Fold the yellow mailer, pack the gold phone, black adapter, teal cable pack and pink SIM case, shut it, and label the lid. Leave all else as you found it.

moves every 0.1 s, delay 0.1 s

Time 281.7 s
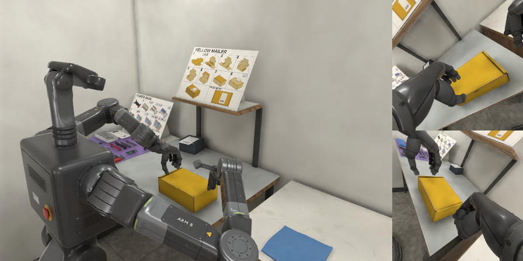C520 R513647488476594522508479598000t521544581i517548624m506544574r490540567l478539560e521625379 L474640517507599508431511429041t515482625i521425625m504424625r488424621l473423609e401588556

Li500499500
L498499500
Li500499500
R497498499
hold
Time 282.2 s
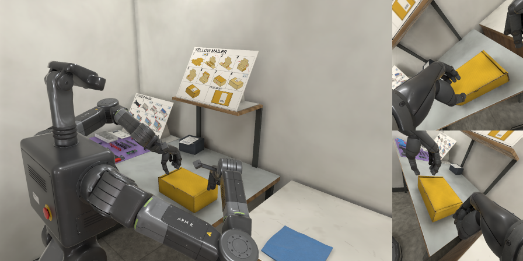C520 R513647488476594522508479598000t521544581i517548624m506544574r490540567l478539560e521625379 L474640517507599508431511429039t515480625i521426625m504425625r488425621l473423609e401588556

R497499499
hold
hold
hold
L499501512502500498500t500496500i500504500m500504500r500503500l500503500
L499503523504499496500t500495500i500505500m500505500r500509500l500508500
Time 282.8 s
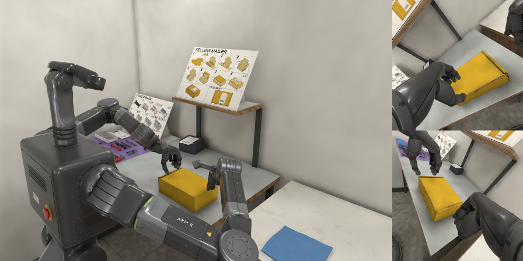C520 R512647488476594522508479598000t521544581i517548624m506544574r490540567l478539560e521625378 L474640517507599508431511429039t515480625i521426625m504425625r488425621l473423609e401588556

L498505530505498495500t500495500m500505500r500505500l500504500
L498505530505498495500t500495500i500505500m500505500r500505500l500504500
L499505530505499496500t500497499i500501500m500501500r500503500l500503500
L499504529505499496500t501485496i500507498m500504498e483503506
L499504529506498496500t500498500i500501500m500501500e484503506
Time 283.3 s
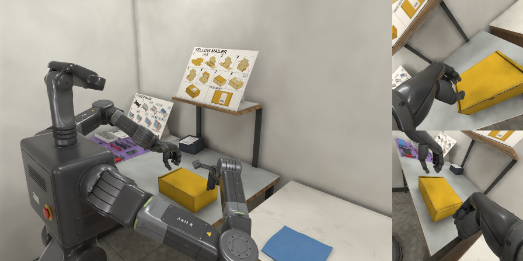C520 R512647488476594522508479598000t521544581i517548624m506544574r490540567l478539560e521625378 L474643531513598516433521428026t515473624i521433625m504432625r488433621l473430609e393590559

L498504529506498495500t500491498i500506499m500504499e484503505
L499505529505499495500t499506502i500498501m500500501
L499505529505499495500t500497500i500501500m500501500
L498506530505498496500t499506502i500498501
L499504529506498496500
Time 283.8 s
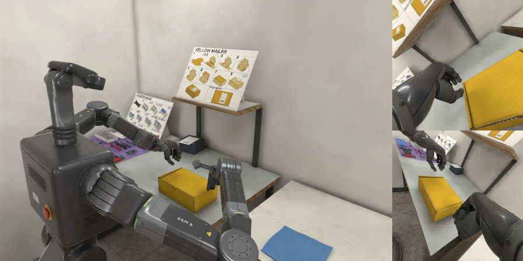C520 R512647488476594522508479598000t521544581i517548624m506544574r490540567l478539560e521625378 L474646546520595525437532429017t515468624i521436625m504435625r488434621l473432609e385593562

L499504530506498495500
L499505529505499495500t500502500
L499505529505499495500e488506502
L499505530506498496500e490504502
L499505529506498496500e490505502
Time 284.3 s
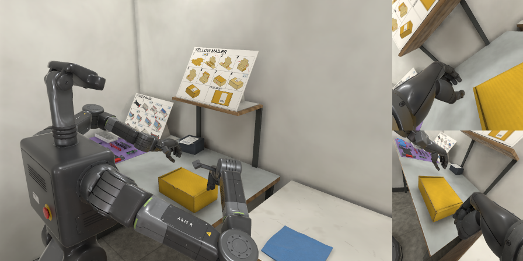C520 R512647488476594522508479598000t521544581i517548624m506544574r490540567l478539560e521625378 L474648562526590534442543431021t515471625i521435626m504435625r488434621l473432609e378597563

L499504529505499495500e491507501
L499504529505499495500
L499504529505498495500
L499505529505498495500
L499505529506498495500
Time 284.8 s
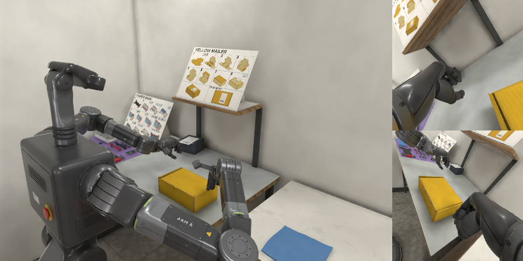C520 R512647488476594522508479598000t521544581i517548624m506544574r490540567l478539560e521625378 L475651577532584543447553434021t515472625i521435626m504435625r488434621l473432609e374600564

L499504529506499496500
L499505529505499496500e498506500
L499505529505499495500e498505500
L499505528505498495500
L499504528506498496500
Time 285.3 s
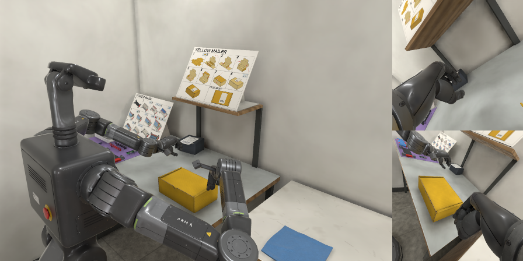C520 R512647488476595522508479598000t521544581i517548624m506544574r490540567l478539560e521625378 L475654593537578551453563438021t515472625i521435626m504435625r488434621l473432609e372604564

L500504529506498496500
L500505529505499495500
L499505529505499495500
L499505529506499495500
L500504529506498495500e508509498
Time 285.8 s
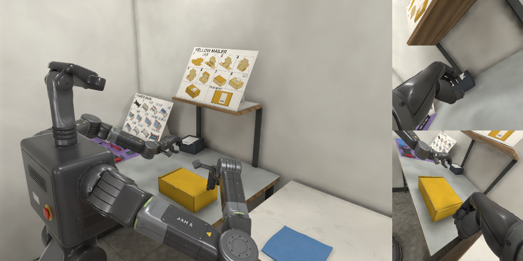C520 R512647488476595522508479598000t521544581i517548624m506544574r490540567l478539560e521625378 L475656608540570559459572443021t515472625i521435626m504435625r488434621l473432609e373609563

L500504529505498495500
L499505529505498496500
L499505528505499496500
L499504527506499496500
L500502517504499497500
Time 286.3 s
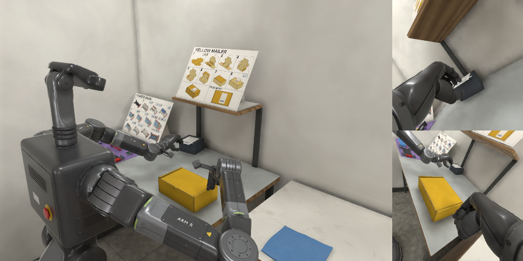C520 R512647488476595522508479598000t521544581i517548624m506544574r490540567l478539560e521625378 L475659623544561566466579449021t515472625i521435626m504435625r488434621l473432609e377615562

L500501506
hold
hold
L499498499
R499499500
hold
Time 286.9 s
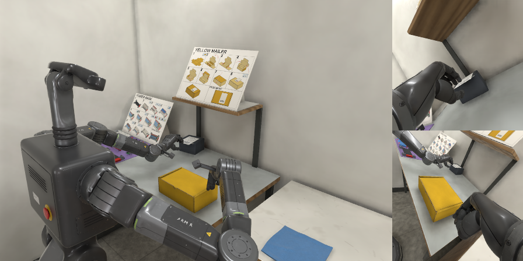C520 R512647488476594522508479598000t521544581i517548624m506544574r490540567l478539560e521625378 L475660628544557569469582452021t515472625i521435626m504435625r488434621l473432609e379617561

L498498498
L497497497
hold
hold
hold
L505499510
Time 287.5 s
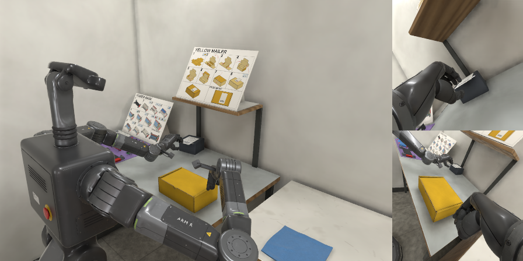C520 R512647488476595522508479598000t521544581i517548624m506544574r490540567l478539560e521625378 L475659627544557569469582452021t515472625i521435626m504435625r488434621l473432609e378617561

L510500519500499500500e520502495
L512500521e524503494
L510499517e521503494
L509500515e519505494
L507499513e518505494
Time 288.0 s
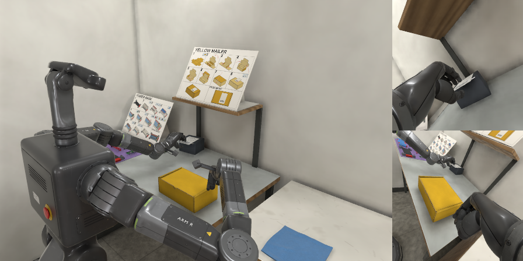C520 R512647488476594522508479598000t521544581i517548624m506544574r490540567l478539560e521625378 L480660636544558569469582451021t515472625i521435626m504435625r488434621l473432609e386618559

L504500507
L501498502
L499499500
hold
Lt500496500i500503500m500502501r500502500l500503500
Lt500494500i500505500m500504501r500504500l500505500
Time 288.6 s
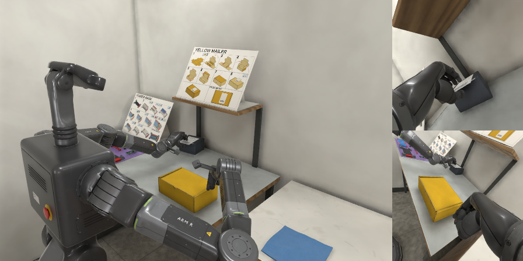C520 R512647488476595522508479598000t521544581i517548624m506544574r490540567l478539560e521625378 L481660639544557569469582452021t515472625i521435626m504435625r488434621l473432609e391619558

Li500506500m500505500r500504500l500505500
Lt500495500i500506500m500506500r500504500l500505500
Lt500495500i500506500m500506500r500504500l500505500
Lt500495500i500506500m500505500r500504500l500506500
Lt500495500i500506500m500506500r500505500l500506500
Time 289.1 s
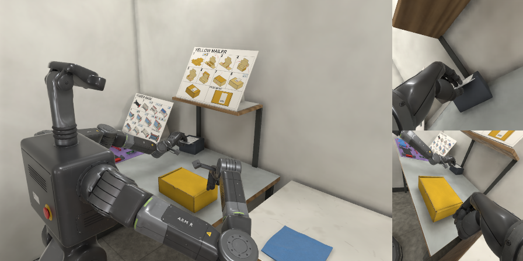C520 R512647488476594522508479598000t521544581i517548624m506544574r490540567l478539560e521625378 L481660639544557569469582452004t515463625i521444626m504443626r488440621l473440610e391620558

Lt500495500i500505500m500506500r500505500l500506500
Lt500496499i499503499m500501499r500507500l500507500
Lt501490496i499505497m500501498r500508500
Lt502485494i499507496m500503497
Li499509496r500502499
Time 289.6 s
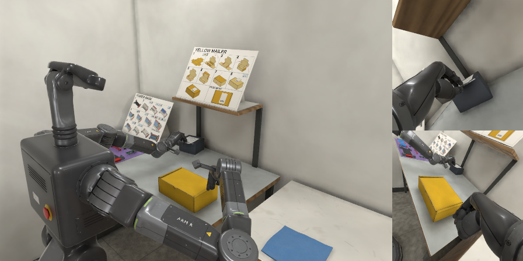C520 R512647488476594522508479598000t521544581i517548624m506544574r490540567l478539560e521625378 L481659639544557569469582452000t515460624i521446626m504446625r487449622l473449610e391619558

Lt502486495m500504498r501504498
hold
Li500509497r501503499
Lt501487495
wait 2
R498500509502495496500 L500493500
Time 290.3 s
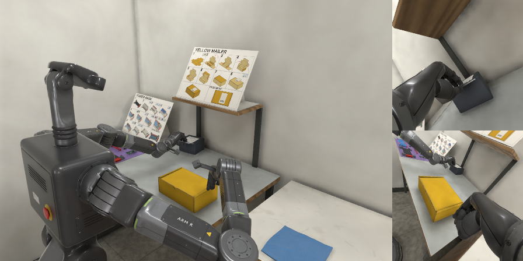C520 R512647488476594522508479598000t521544581i517548624m506544574r490540567l478539560e521625378 L481659639544557570469582452000t515459624i521447626m504446625r488448622l473450610e391619558

R498501519504489493500 L501485502
R497502525505486492500 L501476502498500501500
R497502524505486492500 L499470500496500502500
R497502523505487491500 L498465494493500504500e486469509
R497502523506487491500 L498461486492501505500e484463509
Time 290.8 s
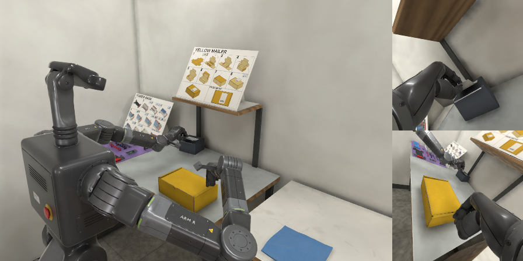C520 R512648498482595524486473595000t521544581i517548624m506544574r490540567l478539560e522629388 L482650639542561567468580449000t515458623i521448625m504447625r488451621l473450610e389615559

R498502524506486491500 L502466469494501504500e485466507
R498503522505487492500 L505476455496501503500e486475504
R499501514503492495500 L506485454497501502500e490483502
L505488464
L504491469499501501500
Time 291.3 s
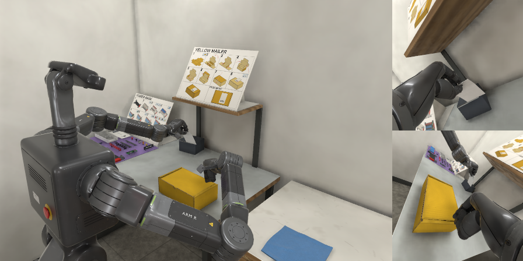C520 R511649508488595528465469588000t521544581i517548624m506544574r490540567l478539560e522633400 L484638622540568561463573443000t515458623i521448625m504446625r488451621l473450610e381600563

R499499499 L505490470t501490497
L504491470499501501500
L504492470499501501500e503491499
L504493470498501501500
L504493469498501501500
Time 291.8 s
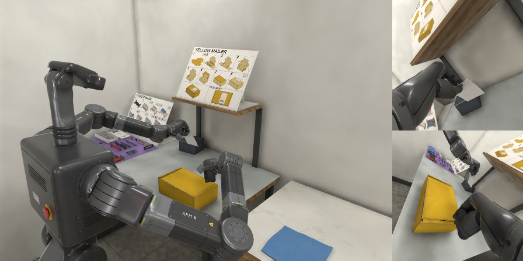C520 R511649508488595529465469588000t521544581i517548624m506544574r490540567l478539560e522633400 L486634607540570560461572442000t515458624i521447626m504446625r488451621l473450610e380597563

L504495469498502501500
L504494469499502502500
L503495470498502502500
L503494469498502502500e508491498
L503496470498502502500
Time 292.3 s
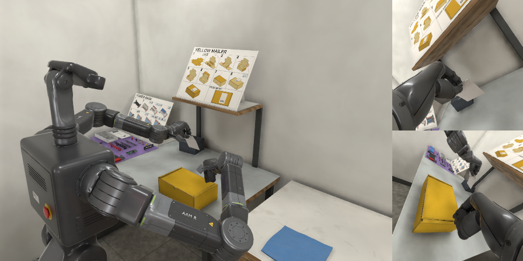C520 R511649508488595529465469589000t521544581i517548624m506544574r490540567l478539560e522633400 L488632592540573556457569441000t515458624i521447626m504446625r488451621l473450610e382594562

L503497470498502502500
L503497469497502502500
L503497469497502502500
L503497469497502502500
L503498470498502502500e513496496
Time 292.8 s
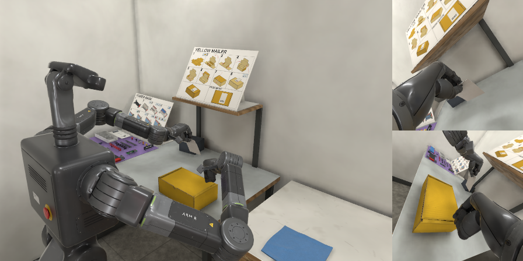C520 R511649508488595529465469588000t521544581i517548624m506544574r490540567l478539560e522633400 L490631576539576551453565440000t515458624i521447626m504446625r488451621l473450610e386592561

L503498470498502502500e512494496
L503498469498502502500e512494496
L502498469497502502500e514497495
L502499470497502502500e513496495
L503498470497502502500
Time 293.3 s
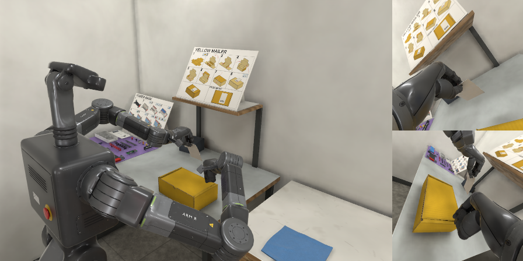C520 R511650508488595529465469589000t521544581i517548624m506544574r490540567l478539560e522633400 L492631561538580547449560439000t515458624i521447626m504446625r488451621l473450610e392589559

L503497470498502502500
L502500469497502502500
L502498470497502502500
L503498470497502502500e517497492
L503498470498502502500e518496491
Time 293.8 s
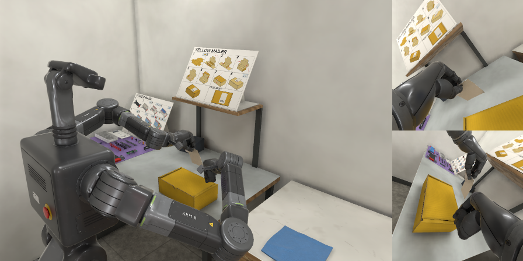C520 R511649508488595529465469589000t521544581i517548624m506544574r490540567l478539560e522633400 L494630545537583542444555438000t515458624i521447626m504446625r488451621l473450610e399588557

L503497470498502502500e517496491
L502496470498502502500e516496491
L502498470497502502500e517498490
L502499471497502502500e516500491
L501498482e510500494
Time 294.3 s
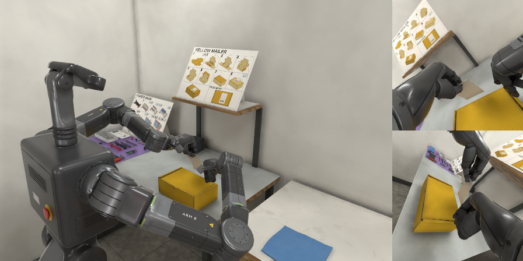C520 R511650508488595529465469589000t521544581i517548624m506544574r490540567l478539560e522633400 L496630530535586537440551438000t515458624i521447626m504446625r488451621l473450610e408587552

L499498493e504498497
hold
hold
hold
Lt500490496i499509496
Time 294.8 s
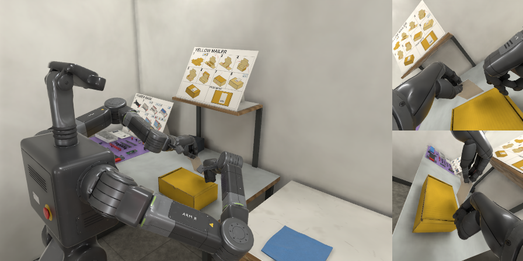C520 R511649508488595529465469588000t521544581i517548624m506544574r490540567l478539560e522633400 L497630527535587536440550438000t515458624i521447626m504446625r488451621l473450610e410586550

L499499500
R500498500
hold
R499498500
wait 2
R499509500
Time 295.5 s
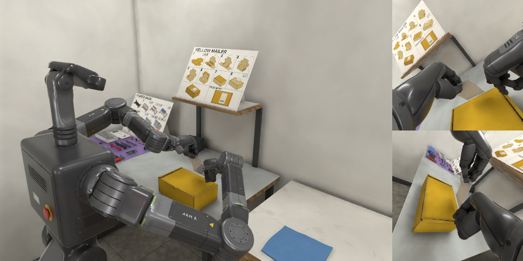C520 R511649508488595529465469588000t521544581i517548624m506544574r490540567l478539560e522633400 L497630527535587536440550438000t514458624i521448625m504446625r488451621l473450610e410586550

R499519501
R498522501
R498517501
R498515500
R499514500
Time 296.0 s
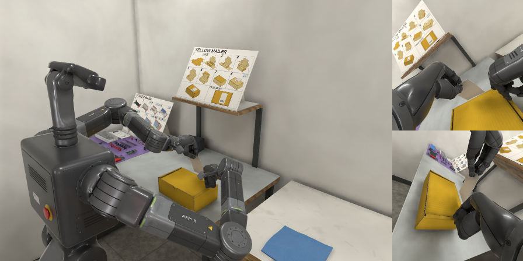C520 R511657508488595529465469588000t521544581i517548624m506544574r490540567l478539560e521636399 L497630527535587536440550438000t514458624i521448625m504446625r488451621l473450610e410586550

R499511499
hold
hold
hold
L499507502
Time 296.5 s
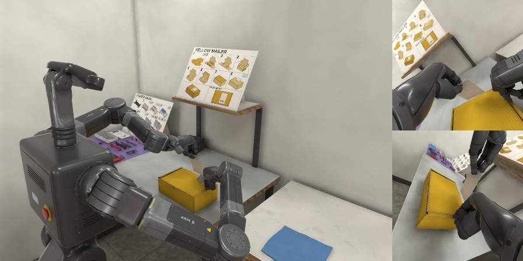C520 R511658508488595530465468588000t521544581i517548625m506544574r490540567l478539560e520637399 L496630526535587536440550438000t514458624i521448625m504446625r488451621l473450610e410586550

L498514502
Ri500499500 L496517500
L494514497
L492512493
L490511491
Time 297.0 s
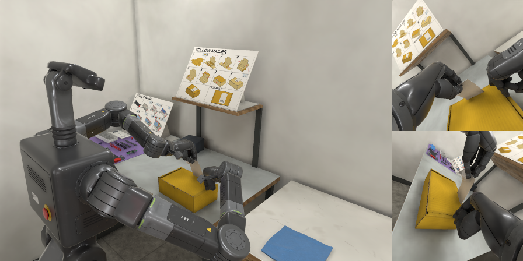C520 R511658509488595530465468588000t521544581i517548625m506544574r490540567l478539560e520637399 L495635526535587536440550438000t514458624i521448625m504446625r488451621l473450610e411590551

Ri499500500 L489512491
L490512491e503505499
L491514492e504505498
L493515493
L493516494
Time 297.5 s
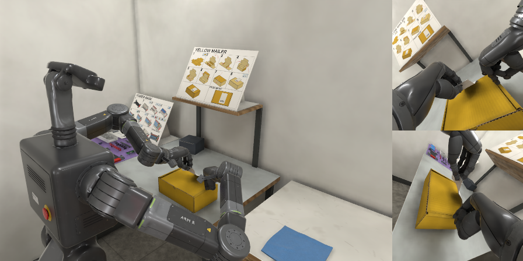C520 R511658508488595530465468588000t521544581i517548625m506544574r490540567l478539560e520637399 L490642521535587536440550438000t514458624i521448625m504446625r488451621l473450610e412593550

L494516495
L494517496
L496517497499500501500t501493498i499507498
L499510499496500504500t500498499i500502499m500501499
Ri500499500 L502504502492500508500t500501500i500499500m500499500r500499500e495496504
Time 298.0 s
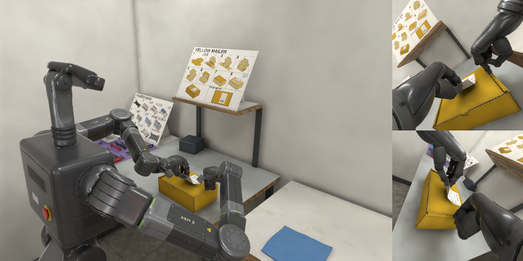C520 R511658508488595530465468588000t521544581i517548625m506544574r490540567l478539560e520637399 L487650518535587536439550438000t514458624i521448625m504446625r488451621l473450610e414599549

L504499504490500510500t500501500i500498500m500498500r500498500l500498500e494492504
L505499504489500510500t500499500i500500499m500499500r500499500l500499500e494493504
L504500504489500510500t500501500i500499500m500499500r500499500l500498500
Ri500498499 L504500504489500510500t501503500i500498500m500498500r500498500l500497500
L504500504490500510500t501510500i500491500m500492500r500492500l499490500
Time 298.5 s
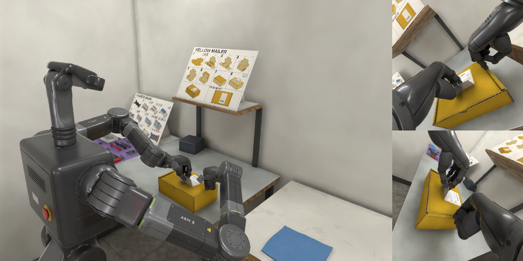C520 R511658508488595530465468588000t521544581i517548625m506544574r490540567l478539560e520637399 L489652519520596521433529431000t513460624i521446625m504445625r488450621l473449610e411597551

L505501504490500510500t502506500i500496500m500498500l500493500
Ri500497499 L505502504489500510500t502510500i500493500m500494500r500489501l500491500
Ri500498499 L505502504489500510500t503507500m500498500r500493501l500493500
L505503503489501510500t503513500i500491500m500492500r500490500l500492500
Ri500497499 L505503503490501510500t504507500i500496500m500497500r499496500e503499498
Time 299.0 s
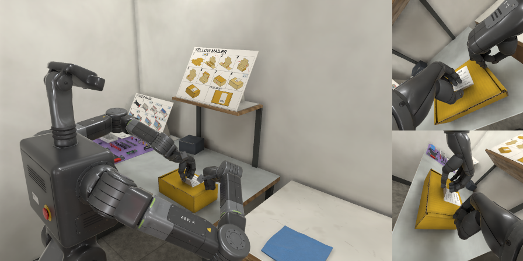C520 R511658509488595530465468588000t521544581i517548624m506544574r490540567l478539560e520637399 L490653520503600502431504428018t513471624i521438625m504438625r488438622l473437610e410598552

L505504503490500510500t504511500i500493500m500492500r499492500l500492500e506499496
L505503503491500509500t505507500m500495500r500496500
L504504502493500507500t505510499i500492500m500491500r500491500l500491500
Ri500499500 L504503502495500504500t505506500i500495500m500495500r500495500l500495500
L503502502497499503500t505507500i500493500m500493500r500493500l500493500
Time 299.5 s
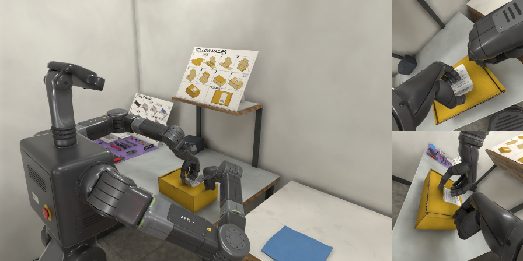C520 R511658509488595530465468588000t521544581i517547624m506544574r490540567l478539560e520637399 L492655521487598486431481430042t514485623i521428625m504428625r488428622l473426610e412598551

L503501502498499502500t505506500i500494500m500494500r500494500l500494500
L503500501t504506500i500494500m500495500r500494500l500494500
Ri500501500 L503500502501500500500t504506500i500492500m500495500r500495500l500496499
L502501503502500499500t499500501i500491500m500495500r500496500l500496499
Ri499501500 L501501503502500499500t497498501i500490500m500494500r500495500l500495500
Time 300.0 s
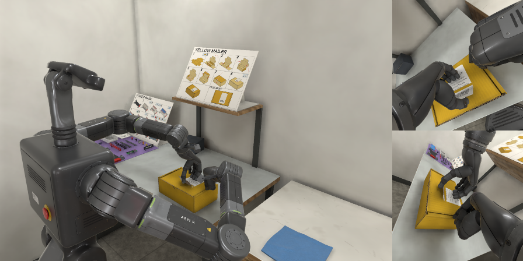C520 R511658509488595530465468588000t521544580i517547624m506544574r490540567l478539560e520637399 L493656522484597483432477431059t519495623i521421625m504419625r487418622l473416610e413599550

Ri499500500 L501501503502500499500t497498501i500489501m500494501l500498501
L501501504502500499500t498500500i500489500r500497500l500498500
L501502504t499502500i500488499m501495500r500496500l500497499
Ri499501500 L501502503501499499500i500490499
L496502499502499499500
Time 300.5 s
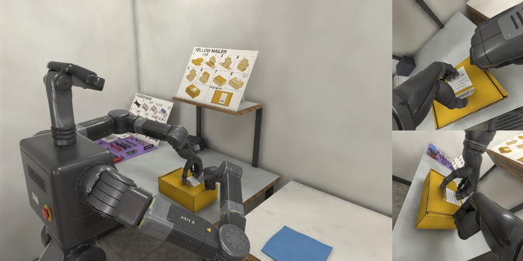C520 R511658508488595530465468588000t521544581i517548624m506544574r490540567l478539560e520637399 L494655523486598486431480430068t515494624i521410625m504412625r487412622l473411609e413599550

Ri499502501 L490502493502500498500m500499500
Ri499501500 L487502490t500501500i501499500m499501500
Ri499502501 L486502488501500499500i500503501
Ri499500500 L486502488i500505501m500501500
L486502487i500506501
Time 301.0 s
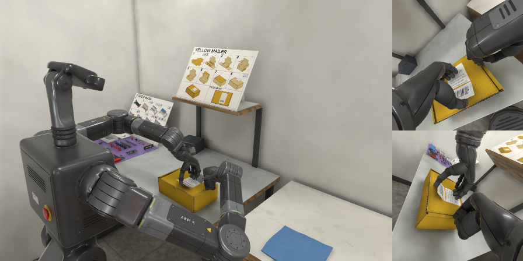C520 R511658508488595530465468588000t521544581i517549625m506544574r490540567l478539560e520637399 L491656520489599488431484430074t515496624i521403625m504410625r487410622l473408608e412599551

Ri500499500 L486502487i500507500e500497500
Ri499500500 L485502487i500507500
L485502487i500506500
L485501487i500505501
L486501487i500501500
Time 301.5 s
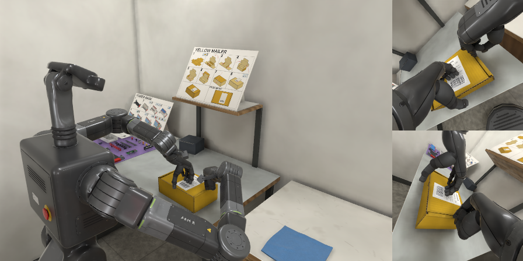C520 R511658508488595530465468588000t521544581i517548625m506544574r490540567l478539560e520637399 L484656513490599489431485429070t515496624i521411625m504410625r487410622l473408608e410598552

Ri500499500 L487501488i500499500
L491501493
L496501497i500499500
Li500499500m500501501
hold
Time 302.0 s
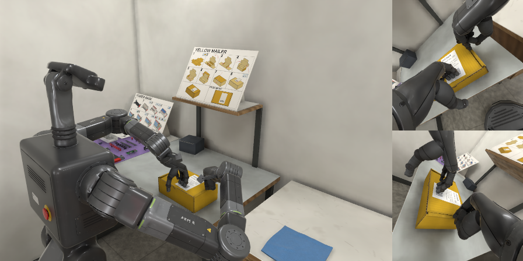C520 R511658508488595530465468588000t521544581i517548625m506544574r490540567l478539560e520637399 L479656508490599489431485429070t515496624i521411625m504410625r487410622l473408608e410599552

hold
R500493499 L498487499m499501500
R500477496498501499500 L494473497
R502464484497505499500e509477488 L485463497e493477503
R504463469494509498500 L474464495m500499500
R505468457492513498500 L467464494m501499500
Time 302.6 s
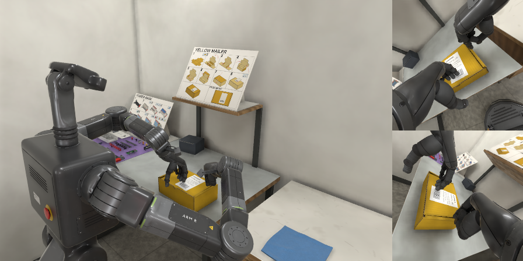C520 R512651506490595528467470590000t521544581i517548624m506544574r490540567l478539560e522633397 L477648507489599489431484429070t515496624i521410625m503411625r487410622l473408608e409594552

R506472453492515498500 L464466495
R508475452491516499500 L464467496
R508477455492515499500 L466469497
R504485471494509499500 L478480498
R501493489
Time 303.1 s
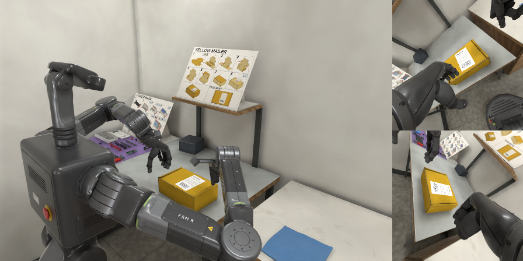C520 R517638483498599516491484598000t521544581i517548624m506544574r490540567l478539560e523619378 L460631504490599489431485429070t515496624i521410625m504411625r487410622l473408608e400584555

L499499501
R500500502500500500500
L499499501
hold
Rt500500502i500503501m500500501
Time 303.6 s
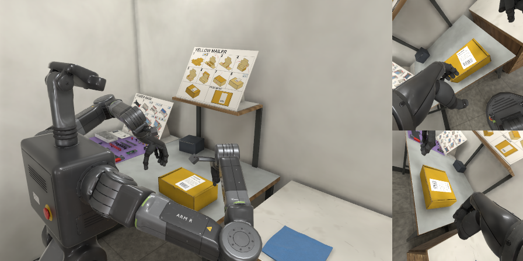C520 R518636480499599514494486599000t521544581i517548624m506544574r490540567l478539560e522617376 L458629504489599489431484429070t515496624i521410625m504411625r487410622l473408608e399583556

R498499500t499498517i499517504m500501511r500499504l500500501
Rt496481538i500534505m499514535r499501524l501498514
Rt495458540i502543501m498537546r498527550l499510538
Rt495448524i504538497m499557536r498555549l495543546
Rt498464506i504526495m499549515r498563527l493565526
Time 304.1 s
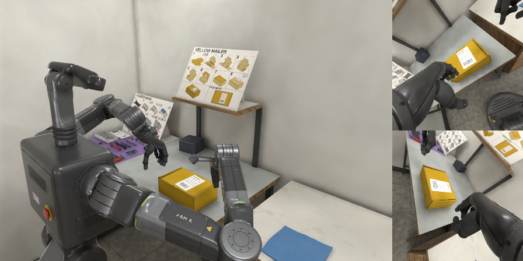C520 R517636480499599514494486599026t518527618i517580629m505557610r489542595l478537578e522617376 L458629504489599489431484429070t515496624i521410625m504411625r487410622l473408608e399583556

Rt499483498m500524501l496549505
Rt500494498m500510499l500522494
Rr500506499l500509495
hold
hold
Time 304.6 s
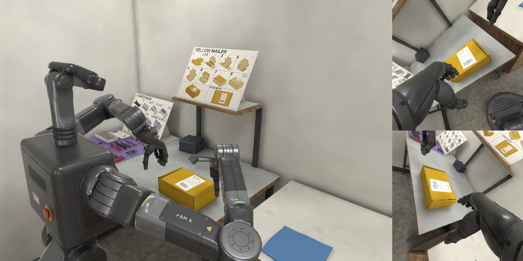C520 R517636480499599514494486599096t515489623i521603625m504606625r487605622l473598605e522617376 L458629504489599489431484429070t515496624i521410625m504411625r487410622l473408608e399583556

hold
hold
hold
hold
hold
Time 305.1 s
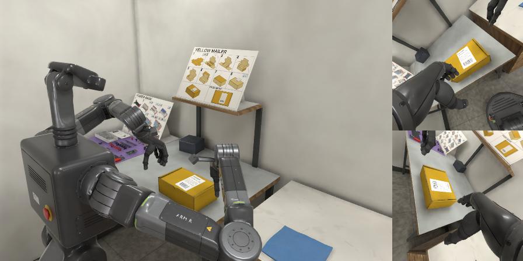C520 R517636480499599514494486599096t516488623i521603625m504606625r487607622l473601604e522617376 L458629504489599489431484429070t515496624i521410625m504411625r487410622l473408608e399583556

hold
hold
hold
hold
hold
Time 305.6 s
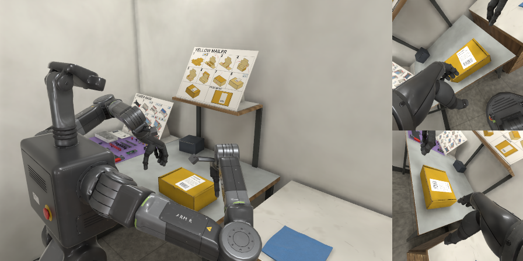C520 R517636480499599514494486599096t516488623i521603625m504606625r487607622l473601604e522617376 L458629504489599489431484429070t515496624i521410625m504411625r487410622l473408608e399583556

done
